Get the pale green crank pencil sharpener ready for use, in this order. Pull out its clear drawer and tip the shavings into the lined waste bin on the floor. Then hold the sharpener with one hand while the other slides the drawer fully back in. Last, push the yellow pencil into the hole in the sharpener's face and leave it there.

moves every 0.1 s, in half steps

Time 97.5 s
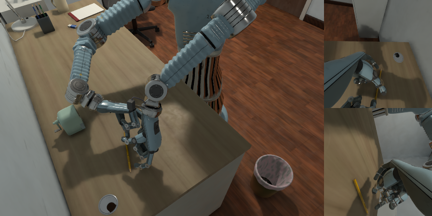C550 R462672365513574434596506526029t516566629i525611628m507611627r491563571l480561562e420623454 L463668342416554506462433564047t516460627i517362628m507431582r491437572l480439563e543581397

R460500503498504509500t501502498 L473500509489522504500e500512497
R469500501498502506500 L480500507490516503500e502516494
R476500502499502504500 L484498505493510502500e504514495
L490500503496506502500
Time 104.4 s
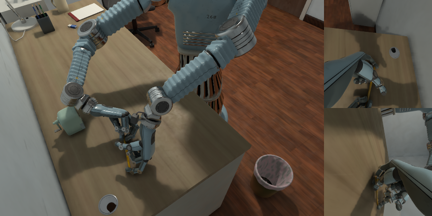C550 R453679366507574433596512524000t516576626i525591627m507594628r491562560l478562552e421624455 L456671341408538512475421556048t516460627i516360627m507431582r491437572l480439563e547595394

R499484502 L516466499i499500500
R500468503t500503500m500495498 L524464501i500502500
R499452504r500502499 L531464499i501502501
R500436507 L533464500
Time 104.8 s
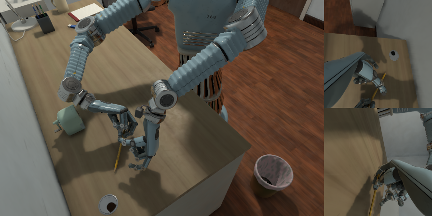C550 R453673366507574433596512523000t517577626i525591627m507593628r490564558l478562551e419621456 L461664340408537511475421556048t516460627i515361627m507431582r491437572l480439563e553588392

R500426507 L530466500
R500424507 L527470501
R500428507 L523474500
R499440504 L520480500
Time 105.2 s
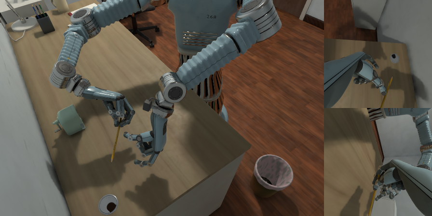C550 R452657368507574433596513523000t517577626i525590627m507593628r491565558l478562551e416613458 L467658340408537511475421556047t516460627i516362628m507431582r491437572l480439563e559581391

R499456504 L514486501
R500478503 L508492499
R500492500
Ri500499500m499494497
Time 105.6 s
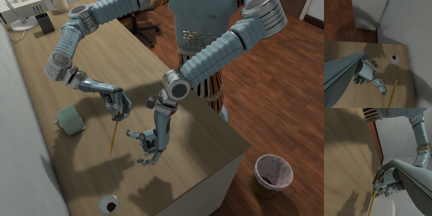C550 R452651368507574433596512523000t517577626i525590627m507593628r491565558l478562551e415610459 L469656340408538512475421556047t516460627i516362628m507431582r491437572l480439563e561580391

hold
R500500503498500499500 L499498502500502500500
R498506506497504498500 L498498503497506498500
R494514511495508496500 L495498506492510497500
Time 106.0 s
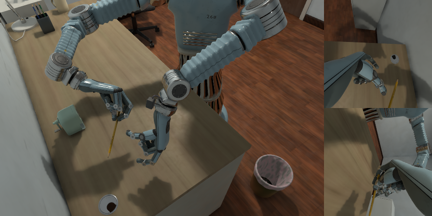C550 R452651368507573432597512522000t517577626i525590627m507593628r491565558l478562551e415610460 L469656340409538513475421557047t516460627i516362628m507431582r491437572l480439563e561580391

R493522520495512494500 L492496511490516497500e495488504
R492526524492514491500 L490494513486522495500e495488504
R490532530489518492500 L490494513482526494500
R490536533487522490500 L489494514480528493500
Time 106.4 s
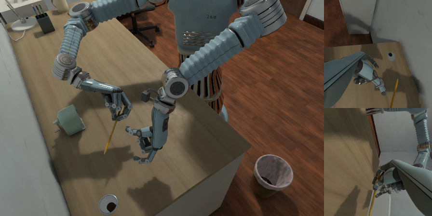C550 R450656372504569428599508513000t517577626i525590627m507592628r491565558l478562551e412613471 L467655343412542521481427566047t516460627i516362628m507431582r491437572l480439563e561578391

R493534535486524492500 L490494517480528493500
R495532534488524493500 L490494517480530493500
R497530533488524493500e500516570 L491496516480530493500
R500528533488526493500e504522571 L491494516481530496500
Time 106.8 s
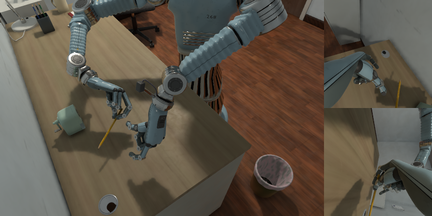C550 R448664380492562422600502492000t517577626i525590627m507592628r491565558l478562551e411615487 L465654347422552534495440580047t516460627i516362628m507431582r491437572l480439563e560577392

R506528535489526494500e506520568 L490494517481530496500
R513526540489526494500e511522568 L490494517480528493500
R516524545488526496500e516524575 L490496517480528493500
R517520550488526496500e521526579 L490494520479530494500
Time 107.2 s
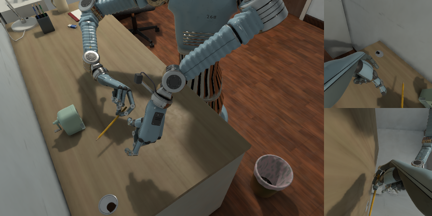C550 R449669388478555420596496472000t517577626i525590627m507592628r491565558l478562551e413620503 L463654351433562542511453587047t516460627i516362628m507431582r491437572l480439563e560575392

R516514552488526496500 L490496520479530494500
R511506551490526497500t500503499 L491494518480528493500
R501498548492528501500m499494496 L490494520480528493500
R493492545493528502500m499494497 L487494520480528493500
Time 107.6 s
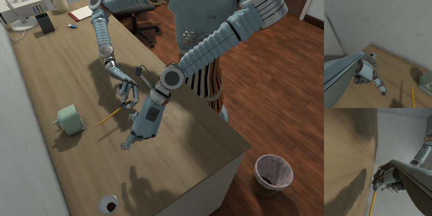C550 R451671398465550421589492456000t517577626i525590627m507592628r491565558l478562551e419624520 L461653355445570545527464589047t516460627i516362628m507431582r491437572l480439563e560574392

R487488538493526502500 L487494520480528493500
R481488531493524502500t500505499 L487492520479528494500
R477488523495520504500m499494497 L488494519482524494500
R476490515498516503500 L491496516485520494500
